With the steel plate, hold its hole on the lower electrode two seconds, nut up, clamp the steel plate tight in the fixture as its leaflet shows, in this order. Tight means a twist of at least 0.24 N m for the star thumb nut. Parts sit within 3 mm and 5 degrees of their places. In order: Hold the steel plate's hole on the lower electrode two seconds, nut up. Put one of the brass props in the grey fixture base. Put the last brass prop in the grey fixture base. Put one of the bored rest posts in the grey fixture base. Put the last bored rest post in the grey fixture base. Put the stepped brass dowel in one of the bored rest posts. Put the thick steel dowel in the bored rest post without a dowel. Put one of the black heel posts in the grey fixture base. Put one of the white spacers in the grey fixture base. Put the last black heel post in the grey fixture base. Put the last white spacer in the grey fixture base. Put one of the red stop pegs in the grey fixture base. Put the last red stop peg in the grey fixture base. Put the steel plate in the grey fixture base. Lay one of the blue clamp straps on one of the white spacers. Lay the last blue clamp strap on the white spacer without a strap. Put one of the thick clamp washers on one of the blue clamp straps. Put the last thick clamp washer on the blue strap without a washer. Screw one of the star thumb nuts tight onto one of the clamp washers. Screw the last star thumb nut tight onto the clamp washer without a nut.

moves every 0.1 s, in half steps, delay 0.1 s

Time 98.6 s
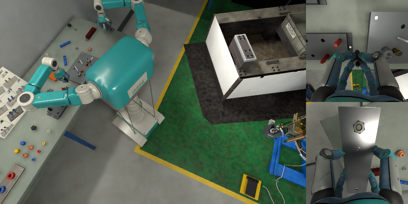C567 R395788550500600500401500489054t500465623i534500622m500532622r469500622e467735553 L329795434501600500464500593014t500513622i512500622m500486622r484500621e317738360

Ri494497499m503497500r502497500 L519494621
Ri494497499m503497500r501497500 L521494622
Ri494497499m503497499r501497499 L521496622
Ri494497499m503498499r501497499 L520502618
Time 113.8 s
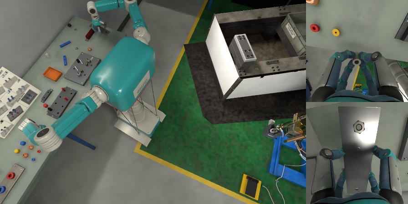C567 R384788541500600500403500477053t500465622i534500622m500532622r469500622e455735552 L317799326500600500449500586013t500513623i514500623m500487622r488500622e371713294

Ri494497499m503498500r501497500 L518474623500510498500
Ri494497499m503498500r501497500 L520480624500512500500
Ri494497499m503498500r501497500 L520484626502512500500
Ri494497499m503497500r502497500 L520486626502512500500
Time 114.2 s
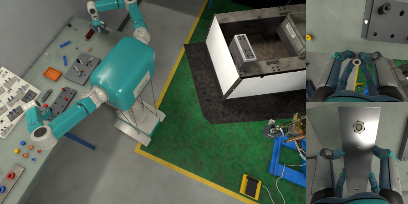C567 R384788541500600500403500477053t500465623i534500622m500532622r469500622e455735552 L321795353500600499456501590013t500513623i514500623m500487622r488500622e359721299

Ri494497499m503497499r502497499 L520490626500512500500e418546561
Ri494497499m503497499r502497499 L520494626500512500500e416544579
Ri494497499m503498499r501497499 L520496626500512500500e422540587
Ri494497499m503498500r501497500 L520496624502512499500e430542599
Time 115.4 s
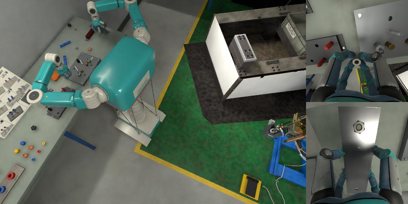C567 R384788541500600500403500477053t500465623i534500622m500532622r469500622e455734552 L332793437501600500482500598013t500513623i514500623m500487622r488500622e328741369

Ri494497499m503498500r501497500 L517496603502508500500t500489493i483501489m500514492r517501489
Ri494497499m503498500r501497500 L515498577502508500500i482501488m500515491r518501489
Ri494497499m503498500r502497500 L509498547t500491495i484501491m500512494r515501492
Ri494497499m503498500r502497500 L504496519t500493496i487501493m500509495r512501494
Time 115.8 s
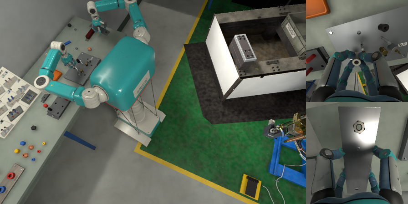C567 R384788541500600500403500477053t500465623i534500622m500532622r469500622e455734552 L336793459500600500488500599012t500513622i514500622m500487622r489500622e332741387

Ri494497499m503498500r502497500 Li487501494r512501494
Ri494497499m503498499r502497499 Li487501493r512501493
Ri494497499m503497499r502497499 L502498499i487501493r512501493
Ri494497499m503497499r501497499 L502500499
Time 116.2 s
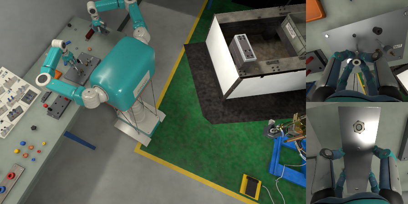C567 R384788541500600500403500477053t500465623i534500622m500532622r469500622e455734552 L336793459500600500488500599013t500513622i514500622m500487622r488500622e332741387

Ri494497499m503498500r501497500 L502504499
Ri494497499m503498500r501497500 L502508499
Ri494497499m503498500r501497500 L504508499
Ri494497499m503498500r502497500 L504508499
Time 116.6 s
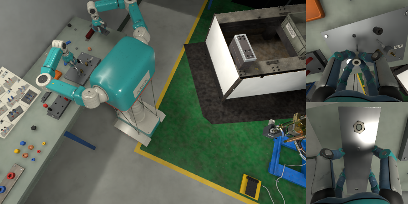C567 R384788541500600500403500477053t500465623i534500622m500532622r469500622e455734552 L336795459500600500488500599013t500513622i514500622m500487622r488500622e332742387

Ri494497499m503498500r502497500 L502508499
Ri494497499m503498500r502497500 L500506498
Ri494497499m503498500r501497500 L500504498
Ri494497499m503497500r501497500 L502506499
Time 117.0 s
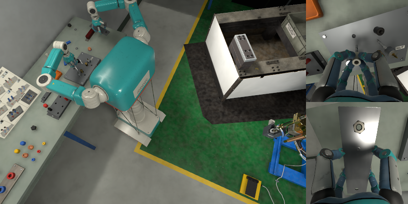C567 R384788541500600500403500477053t500465623i534500622m500532623r469500622e455734552 L336797459500600500488500599013t500513622i514500622m500487622r488500622e333743387

Ri494497499m503497499r501497499 L502506499
Ri494497499m503497499r502497499 L502504499
Ri494497499m503498499r502497499 L502502500
Ri494497499m503498500r501497500 Lt500493497i487501493m500509496r512501494
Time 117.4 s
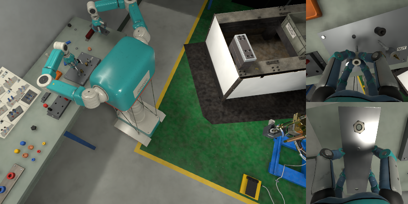C567 R384788541500600500403500477053t500465623i534500622m500531622r469500622e455734552 L336799459500600500488500599013t500513622i514500622m500487622r488500622e333744387

Ri494497499m503498500r501497500 Li487501493r512501494
Ri494497499m503498500r501497500 Li487501493r512501494
Ri494497499m503498500r501497500 L502498499i487501493r513501493
Ri494497499m503498500r501497500 L502508499i487501493r513501493
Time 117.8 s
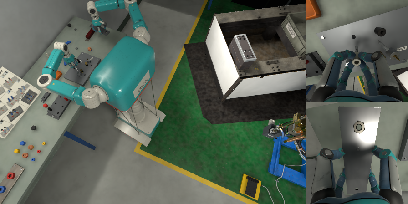C567 R384788541500600500403500477053t500465623i534500622m500532622r469500622e455734552 L336799459500600500488500599013t500513622i514500622m500487622r488500622e333744387

Ri494497499m503498499r501497500 L502520499498502500500i487501493r513501493
Ri494497499m503497499r501497500 L502532499i487501493r513501493
Ri494497499m503498499r502497500 L502538499500500500500i487501493r513501493
Ri494497499m503498500r502497500 L500534498i487501493r513501493
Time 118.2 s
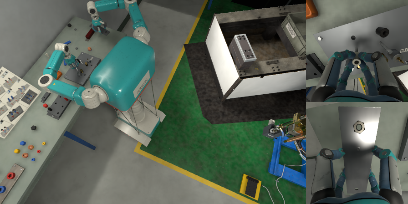C567 R384788541500600500403500477053t500465623i534500622m500532622r469500622e455734552 L336805459500600499489501599013t500513622i514500622m500487622r488500622e333748388

Ri494497499m503498500r502497500 L500528498i487501493r513501493
Ri494497499m503498500r501497500 L500520498i487501493r513501493
Ri494497499m503498500r501497500 L502512499i487501493r513501493
Ri494497499m503498500r501497500 Li487501493r513501493
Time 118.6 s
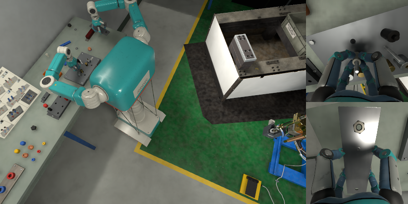C567 R384788541500600500403500477053t500465623i534500622m500532622r469500622e455734552 L336811459500600500489500599013t500513622i514500622m500487622r488500622e334751388

Ri494497499m503498500r502497500 Li487501493r513501493
Ri494497499m503497499r502497499 L502498500i487501493r513501493
Ri494497499m503497499r502497499 Li487501493r513501493
Ri494497499m503497499r501497499 Lt500494497i489501495m500507497r510501495
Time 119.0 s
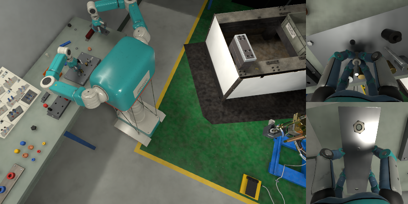C567 R384788541500600500403500477053t500465623i534500622m500531622r469500622e455734552 L336812459500600500489500599013t500513622i514500622m500487622r488500622e334751388

Ri494497499m503498500r501497500 Lt500498499i496500498m500503499r504500498
Ri494497499m503499500r501497500 Lt500501500i501500500m500499500r499500500
Ri494497499m503499500r501497500 Lt500502500i502500500m500498500r498500500
Ri494497499m503498500r502497500 Lt500503500i503500500m500497500r497500500
Ri494497499m503498500r502497500 Lt500504500i504500500m500496500r496500500
